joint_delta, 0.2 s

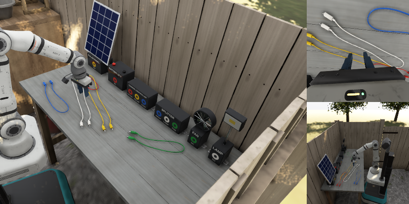R joints -15 2 125 1 47 -12, 437 107 105, 10 5 -99, -44 90 0, 34. Torso joints 371. Base. Camera 166 -963 986, 43 63 -65, 87 -49 11

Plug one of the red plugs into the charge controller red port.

R417527473525466435497
